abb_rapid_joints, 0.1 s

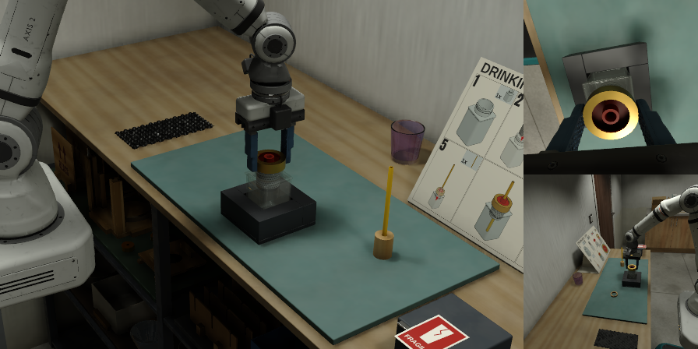R joints 22 15 116 0 48 -113, 471 -167 135, 0 0 -100, 100 2 0, 57. Torso joints 529. Camera -199 -1334 853, 43 76 -49, 88 -48 2
MoveAbsJ [22.1,15.2,116.4,-0.1,48.5,-112.9], vmax, fine, tool0;
g_MoveTo 56.7;
Set_torso [529.0];

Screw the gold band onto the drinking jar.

MoveAbsJ [22.0,15.4,116.3,-0.3,48.6,-115.0], vmax, fine, tool0;
g_MoveTo 46.8;
